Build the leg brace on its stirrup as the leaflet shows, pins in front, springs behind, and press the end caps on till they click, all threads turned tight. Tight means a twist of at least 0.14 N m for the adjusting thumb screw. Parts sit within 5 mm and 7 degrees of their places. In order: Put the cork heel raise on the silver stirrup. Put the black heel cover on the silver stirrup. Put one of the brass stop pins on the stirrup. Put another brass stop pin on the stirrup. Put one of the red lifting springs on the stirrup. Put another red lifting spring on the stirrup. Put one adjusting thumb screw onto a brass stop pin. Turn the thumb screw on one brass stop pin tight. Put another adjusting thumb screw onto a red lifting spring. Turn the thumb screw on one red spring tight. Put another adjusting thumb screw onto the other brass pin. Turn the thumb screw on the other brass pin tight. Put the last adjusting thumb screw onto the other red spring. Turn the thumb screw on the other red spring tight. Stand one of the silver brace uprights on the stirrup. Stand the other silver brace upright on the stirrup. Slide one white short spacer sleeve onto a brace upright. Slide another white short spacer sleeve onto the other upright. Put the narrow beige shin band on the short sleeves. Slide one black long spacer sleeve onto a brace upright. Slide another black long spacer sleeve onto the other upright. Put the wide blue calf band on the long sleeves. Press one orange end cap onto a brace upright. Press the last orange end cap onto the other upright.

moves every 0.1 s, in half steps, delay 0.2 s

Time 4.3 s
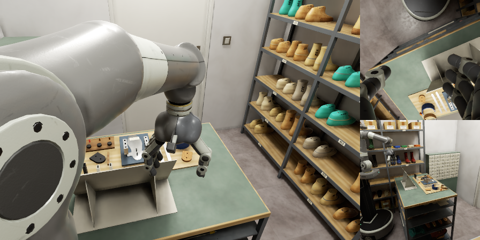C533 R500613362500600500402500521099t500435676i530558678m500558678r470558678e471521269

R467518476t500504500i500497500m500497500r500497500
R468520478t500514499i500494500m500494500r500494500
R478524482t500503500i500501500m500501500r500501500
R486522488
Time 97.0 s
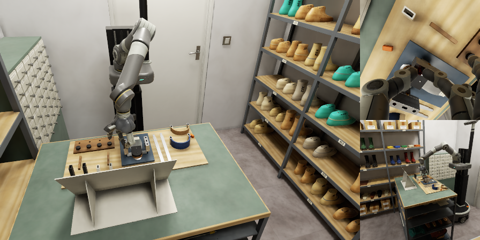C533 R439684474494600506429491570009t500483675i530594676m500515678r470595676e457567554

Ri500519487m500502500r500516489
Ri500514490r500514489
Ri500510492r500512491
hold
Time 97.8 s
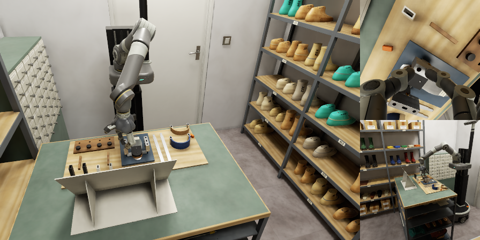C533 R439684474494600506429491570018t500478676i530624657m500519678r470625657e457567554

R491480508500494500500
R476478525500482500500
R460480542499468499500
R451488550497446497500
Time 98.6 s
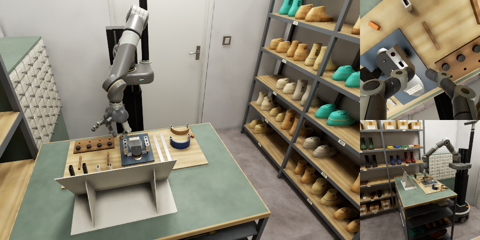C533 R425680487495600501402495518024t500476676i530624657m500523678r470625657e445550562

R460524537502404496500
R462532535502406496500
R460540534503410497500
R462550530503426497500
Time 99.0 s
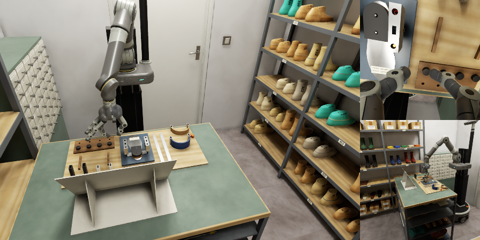C533 R417685495498600499416498446035t500470676i530624657m500528678r470625657e430545562

R466556526501444499500
R477548519500464500500
R487534512500482500500
R494516505500494500500
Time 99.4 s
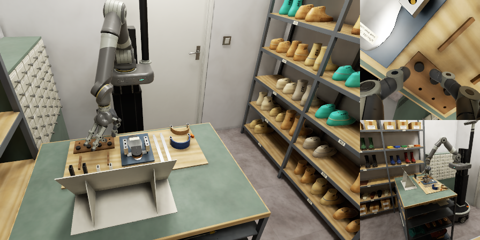C533 R410697500499600500448500415035t500470676i530624657m500528678r470624657e421547557

hold
R500500500
hold
R500502500
R500512500
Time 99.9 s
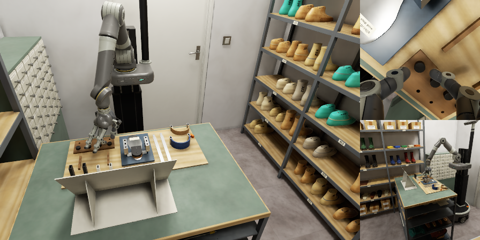C533 R409699501499600500450500413035t500470676i530624657m500528678r470624657e420548556

R500522500500500497500
R500528500
R499526499
R500514500
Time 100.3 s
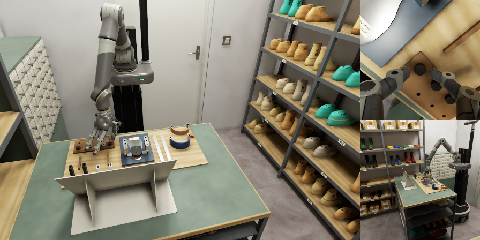C533 R409703501501600500450501413035t500470676i530624657m500528678r470624657e419551554

hold
R500500500t500504500m500496500
Rt500505500
Rm500495500
Rt500505500m500496500
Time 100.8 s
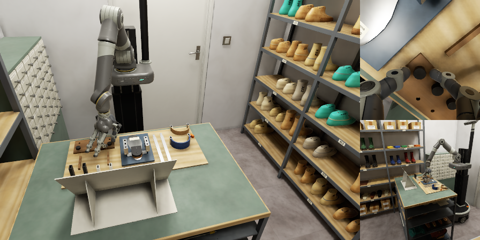C533 R409705501501600500450500413032t500471676i530624657m500527678r470624657e419552553

Rt500505500m500496500
Rt500505500m500496500
Rt500505500m500496500
Rt500501499m500498499
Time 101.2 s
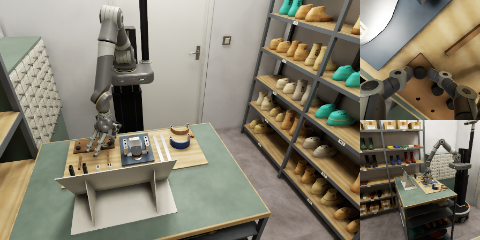C533 R409705501501600500450501413022t500476676i530624657m500522678r470624657e418552553

Rt500504498i500498503m500493497r500498502
Rt500506497i500494505m500489496r500494505
Rt500507497i500493506m500489496r500491507
Rt500507498i500492506r500492507
Ri500492506r500492506
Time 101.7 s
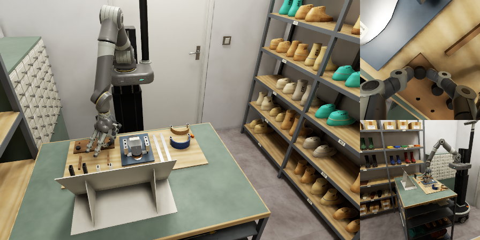C533 R409705501501600500450501413020t500477675i530621660m500520677r470621660e418552553

Ri500492506r500492506
Ri500492505r500492505
R500498500i500492505r500492505
R500488500i500492505r500493504
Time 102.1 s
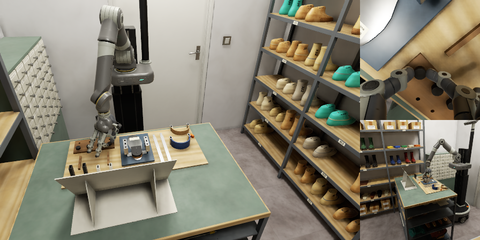C533 R409705501501600500450500413019t500478675i530612667m500520677r470611668e418552553

R500472500500498500500i500492505r500493504
R503448500500486500500i500492505r500494503
R507432502500474500500i500492504r500495502
R517428501500458500500r500496502
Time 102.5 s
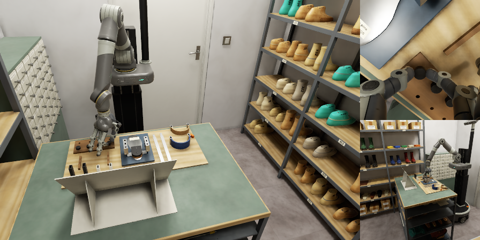C533 R409701501501600500452500412019t500478675i530603672m500520677r470603673e418548556

R524434500501442501500r500496502
R534446499501426501500i500497501r500496502
R544458497501416501500
R545472496500410500500
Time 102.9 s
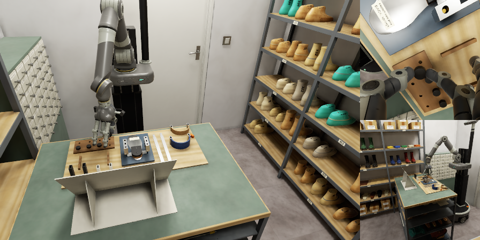C533 R413685501500600500488500401019t500478675i530596676m500520677r470597675e417540566

R545484496501408499500
R543492496503408500500
R543496496500408500500
R543498496500408500500
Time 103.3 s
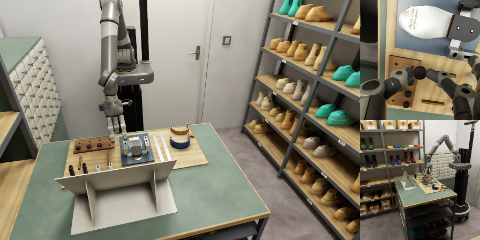C533 R423680500500600500555500416019t500478675i530594676m500520677r470595676e415539567

R541500497500408500500
R541500495500408500500
R543500493500408500500
R546502493500408497500
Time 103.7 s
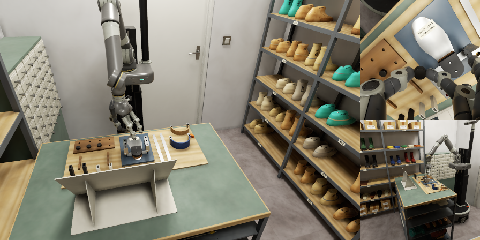C533 R432680499500600500596500473019t500478675i530594676m500520677r470595676e413540565

R548504493500408497500
R554504491500408500500
R564502490500412500500
R571502489500426500500
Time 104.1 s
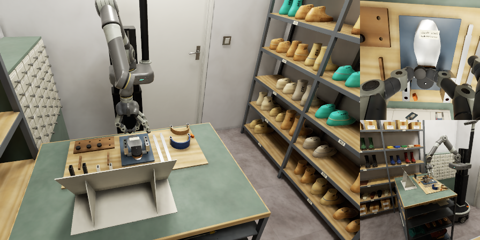C533 R443680498500600500590500543019t500478675i530594676m500520677r470595676e412544561

R571502486499444499500
R557500488499462499500
R536500492499480499500
R517500495499492499500
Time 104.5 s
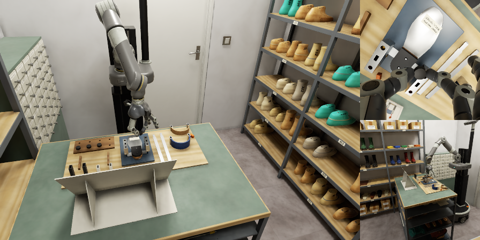C533 R458681495500600500556500583019t500478675i530594676m500520677r470595676e415548556

hold
R500498500500500500500
hold
hold
